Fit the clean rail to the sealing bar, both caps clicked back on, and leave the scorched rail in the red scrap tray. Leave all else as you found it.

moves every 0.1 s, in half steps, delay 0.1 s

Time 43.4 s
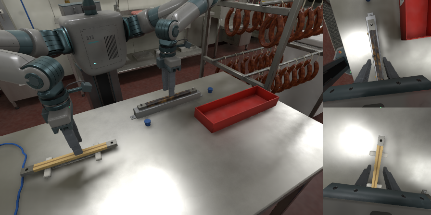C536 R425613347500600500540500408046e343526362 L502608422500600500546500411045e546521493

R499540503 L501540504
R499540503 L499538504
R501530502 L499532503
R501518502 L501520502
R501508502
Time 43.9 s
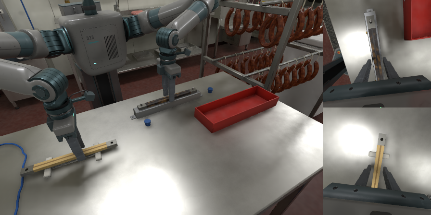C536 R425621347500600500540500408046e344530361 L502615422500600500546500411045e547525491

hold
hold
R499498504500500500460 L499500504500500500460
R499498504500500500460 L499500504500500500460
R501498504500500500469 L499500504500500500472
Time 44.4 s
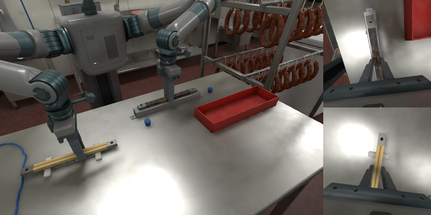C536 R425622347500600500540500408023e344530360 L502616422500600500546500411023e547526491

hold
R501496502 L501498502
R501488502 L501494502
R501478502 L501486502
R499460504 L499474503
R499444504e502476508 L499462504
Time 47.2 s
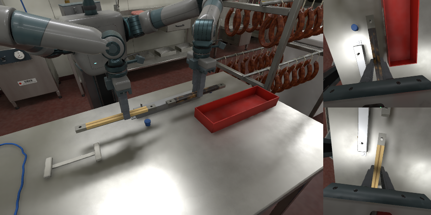C536 R462607382499600500542500409024e383515367 L536608416499600500546501411023e552528500

R601498598e617502545 L599500487
R601498598e614506550 L599500487
R601498598499498498500e614510554 L597502488
R601500598499498498500e611514559 L595502489
R599498599499496498500e609518564 L593500489
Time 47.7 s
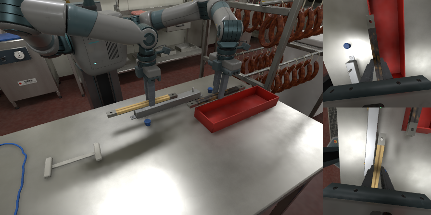C536 R485607403499600500544500410024e408514378 L557609413499600500546501411023e553533499

R593498594e601520566 L583500490
R586498586e592522565 L571500492
R568498569e571522553 L553498496
R548498552e552520538 L535498497
R526500529500498500500e529516520 L518498498
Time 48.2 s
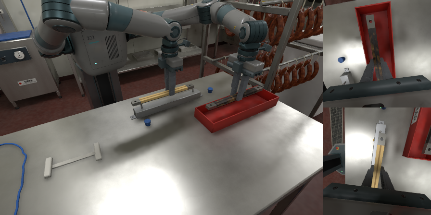C536 R506607423499600499546500411024e431517393 L576609410499600500546501411023e551537493

Re515512508
R502498506 L503496501
hold
hold
hold
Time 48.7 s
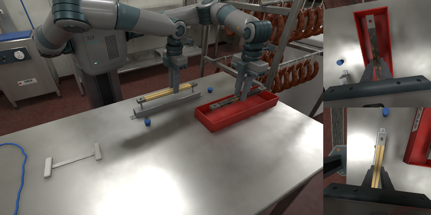C536 R508608425499600500546500411024e432517395 L578609409500600500546500411023e551537492

hold
hold
L497496503
hold
L497496503
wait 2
R498506501 L497508503
R498516501500502500500 L497520503
R498524501 L499542503
R498526501 L499558503
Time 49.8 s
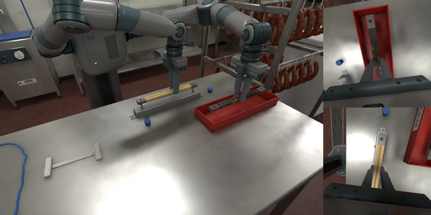C536 R508609425500600500546500411024e432518394 L577611409500600500546500411023e551537492

R499526503 L499562504
R499526503 L499554504
R499522503 L499538504
R499518503 L499526503
R499510503 L497512503
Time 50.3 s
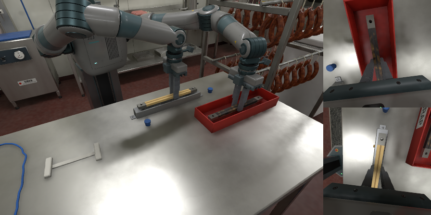C536 R508616425500600500546500411024e434522393 L577624409500600500546500411023e552544492

hold
hold
R499500503500500500500
hold
R499500503500500500518 L499500503500500500518
hold
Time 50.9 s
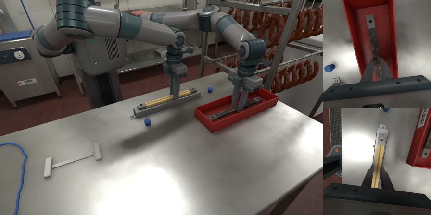C536 R508616425500600500546500411035e434522393 L577624409500600500546500411023e553545492

hold
R499500503
R499498503 L499498504
R499488503 L499486504
R498476501 L499468504
R491466492 L499446504
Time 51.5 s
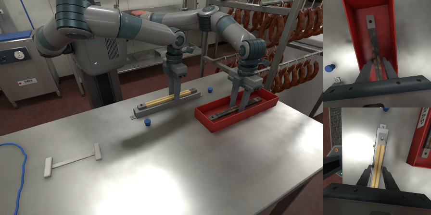C536 R508615425500600500546500411042e433521393 L577623409500600500546500411041e553544492

R481464479500500500507 L495430510500500500507
R461470456 L481432533500506500500e502460525
R443480434 L465446562500514500500
R431490415e424494440 L451466591500520500500
R425496409e419498438 L445482610500524500500
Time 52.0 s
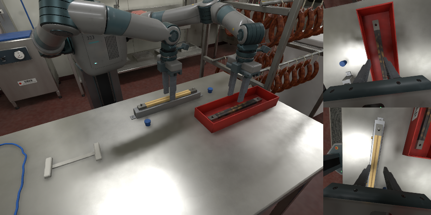C536 R499610414500600500546500411049e423518386 L573610418501600500541500409048e555535503

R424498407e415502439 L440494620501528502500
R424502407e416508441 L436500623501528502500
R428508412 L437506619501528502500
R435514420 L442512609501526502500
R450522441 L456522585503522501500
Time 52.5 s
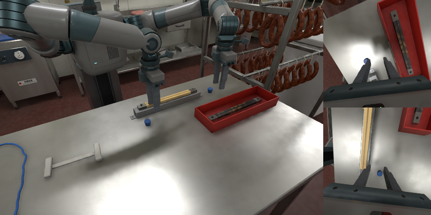C536 R485610396500600500546500411049e407517376 L561610440501600499523499403048e559533524

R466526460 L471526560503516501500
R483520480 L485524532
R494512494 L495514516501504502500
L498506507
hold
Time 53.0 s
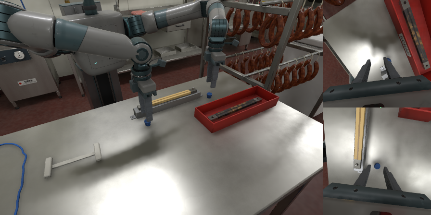C536 R479614389500600500546500411049e400520370 L556614450501600500514500401048e560537535

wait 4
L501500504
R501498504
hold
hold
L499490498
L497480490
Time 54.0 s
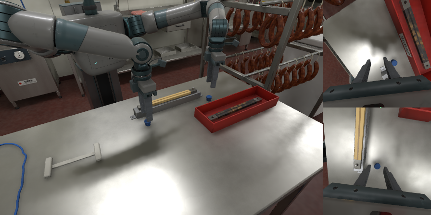C536 R479614389500600500546500411049e400520371 L556614450500600500514500401048e560537535

L491474465
L484476442e491478427
R501500502 L479488421
L478502417
L481518435
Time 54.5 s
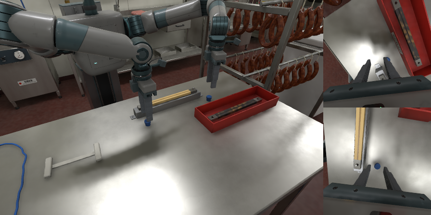C536 R479615389500600500546500411049e400520371 L553610439500600500514500401048e559533522

L489526457
L494522481
L498512494
hold
hold
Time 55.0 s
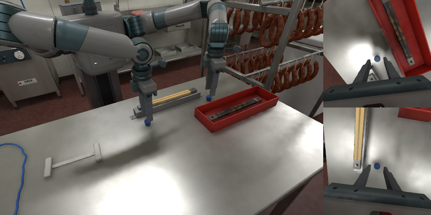C536 R479615389500600500546500411049e400520371 L551614431500600500514500401048e558535516

hold
R499508503 L499510503501502502500
R499518503499498498500 L499520503
R499534503 L498534501
R501542502 L498542501
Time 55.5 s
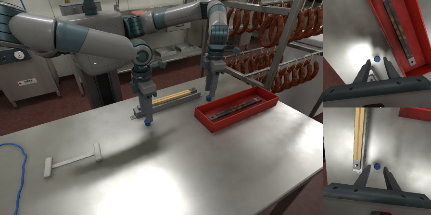C536 R479617389500600500546500411049e400522370 L551617431499600500513501401048e559536516

R501542504 L499542503
R501534504 L499536504
R499520504e513514500 L501522504
R499510504
hold
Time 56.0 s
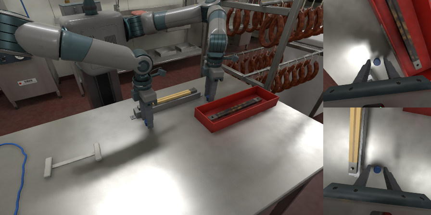C536 R479624389500600500546500411049e402525369 L551624431499600500513501401048e559540515

hold
hold
R501498502500500500460 L501500502500500500460
R501498502500500500460 L499500503500500500460
R499498503500500500460 L499500503500500500463
hold
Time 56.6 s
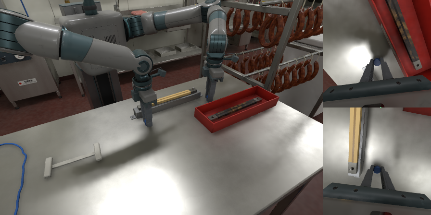C536 R479624389501600500546500411026e402525369 L551624431500600500513501401024e559540515

R499492504 L501492504
R501482504 L501482504
R499458504 L499458504e494478495
R498432507 L493430504
R492416519 L478414509
R482416542 L455416516
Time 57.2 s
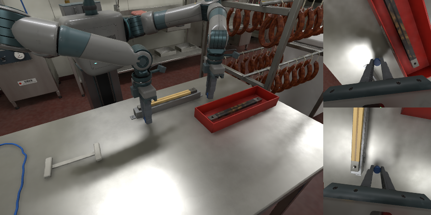C536 R479619389501600500546500411026e400522370 L551619431499600500513500401024e559536516

R474436563 L433438526
R469460579e497462518 L419462530
R470482577501500502500 L421484529
R476494562 L436494524
R484500543 L459500515
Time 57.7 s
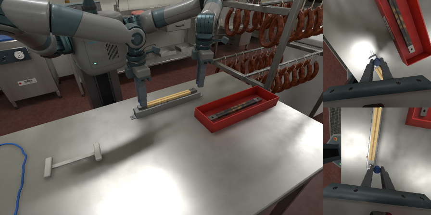C536 R474606401501600500546499411026e397512374 L537606435500600500513500401024e557529519

R493500523 L480500509
L491500505
hold
hold
hold
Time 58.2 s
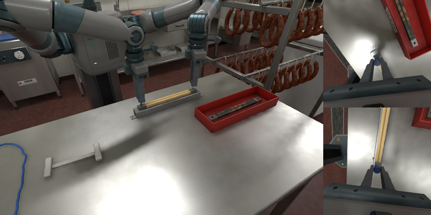C536 R472606406500600500546500411026e398511375 L532606437500600501513501401024e557529519

R499506504 L501508502e499500492
R499514504 L501516502497500499500
R501520504 L501520502
R501524502 L499522503
R501526502 L499526504
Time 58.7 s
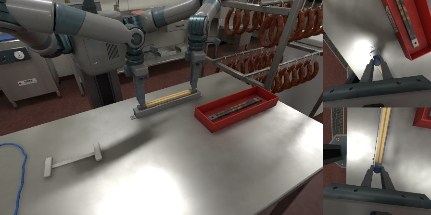C536 R472608406500600500546500411026e399511374 L532609437500600500513500401024e557529519

R499530503 L499530504
R499530504 L501530502
R499528504 L501528502
R499530504 L501530502
R499528504
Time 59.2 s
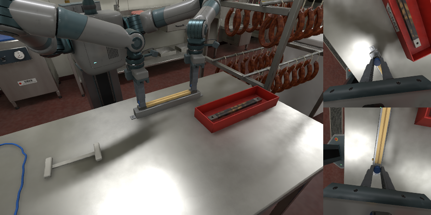C536 R472612406501600499546499411026e400514373 L532612437501600499513499401024e558531518

R499520504 L501520504
R499512504 L501512504
R499504504 L501504504
R499496504 L501496504
R499494504
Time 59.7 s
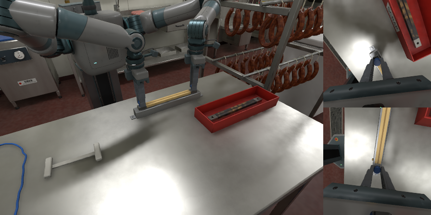C536 R472612406501600500546500411026e399514373 L532612437500600500513500401024e558531518

L499494504
hold
hold
R499494504500500500520 L499494504500500500521
hold
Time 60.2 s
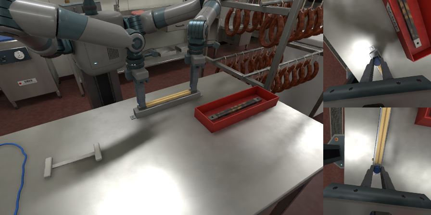C536 R472612406501600500546500411026e399514373 L532612437500600500513500401024e558531519

hold
R499500503501500502500 L501500502
R500496500 L503496501
R501484502 L501486502
R499462504500500500535e494484506 L499462503500500500535e492480494
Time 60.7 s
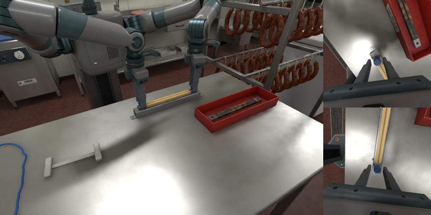C536 R472611406500600500546500411046e399513373 L532611437500600500513500401045e558531519

R499434504e487470512 L499434503e489468497
R499416503 L499416504e487462498
R499408503 L499408504e487462500
R499418503 L501420504e489468497
R501436504 L501438502e490474495
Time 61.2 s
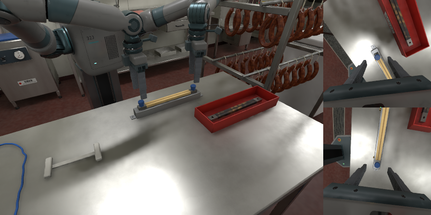C536 R471594406501600500546500411081e395504377 L532594437500600500513500401080e555523520

R501460504 L501460502
R501480504 L501478504
hold
hold
hold
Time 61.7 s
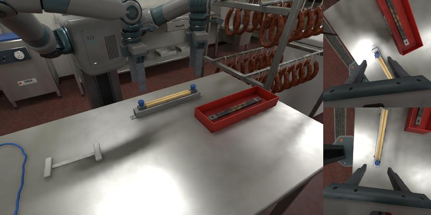C536 R472589406500600500546500411081e394502378 L532589437500600500513500401080e554520521

hold
R499498503
hold
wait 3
R501500504
hold
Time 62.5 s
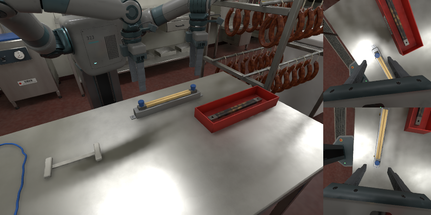C536 R472589406500600500546500411081e393502378 L532589437500600500513500401080e554520521

hold
hold
hold
hold
hold
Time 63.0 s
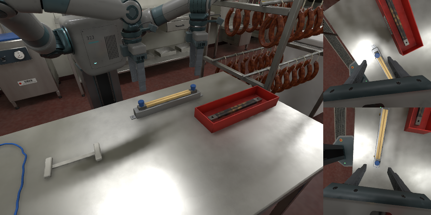C536 R472589406500600500546500411081e394502378 L532589437500600500513500401080e554520521

done
